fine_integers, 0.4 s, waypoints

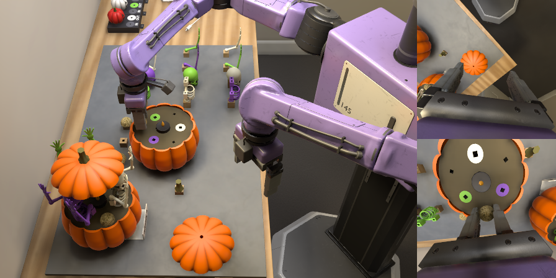R 509 -413 154, 0 0 -100, 52 86 0, 31. L 424 -23 292, 0 0 -100, 0 100 0, 94. Base. Camera 817 428 1100, -34 -55 -76, -84 54 -2
50870,-41308,15411,-8445,-30212,-6,3072,42395,-2332,29219,-20,31412,-4,9400,0,0,0

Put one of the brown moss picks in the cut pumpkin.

50870,-41336,14422,-8441,-30215,-4,2808,42390,-2327,29223,-20,31410,-6,9400,0,0,0
